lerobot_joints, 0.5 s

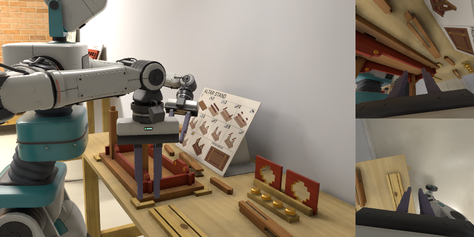R joints 74 96 -69 125 -85 93 -61, 309 -420 157, 0 0 -100, -100 0 0, 25. L joints 81 45 -91 84 -51 76 -82, 442 116 121, -32 -62 -71, 92 -40 -6, 48. Torso joints 340. Base. Camera 260 -1156 494, 15 96 -22, 99 -15 1
{"right_j1.pos": 74.2, "right_j2.pos": 96.0, "right_j3.pos": -68.7, "right_j4.pos": 125.1, "right_j5.pos": -85.4, "right_j6.pos": 93.4, "right_j7.pos": -60.7, "right_grip.pos": 19, "left_j1.pos": 81.2, "left_j2.pos": 45.3, "left_j3.pos": -90.8, "left_j4.pos": 83.6, "left_j5.pos": -50.6, "left_j6.pos": 76.2, "left_j7.pos": -82.1, "left_grip.pos": 37, "t1.pos": 339.9, "forward.pos": 0.0, "left.pos": 0.0, "turn_left.pos": 0.0}

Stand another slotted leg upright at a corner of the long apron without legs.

{"right_j1.pos": 74.3, "right_j2.pos": 96.0, "right_j3.pos": -68.7, "right_j4.pos": 125.1, "right_j5.pos": -85.4, "right_j6.pos": 93.5, "right_j7.pos": -60.6, "right_grip.pos": 19, "left_j1.pos": 77.1, "left_j2.pos": 58.7, "left_j3.pos": -92.5, "left_j4.pos": 87.3, "left_j5.pos": -51.6, "left_j6.pos": 62.7, "left_j7.pos": -79.4, "left_grip.pos": 37, "t1.pos": 339.4, "forward.pos": 0.0, "left.pos": 0.0, "turn_left.pos": 0.0}
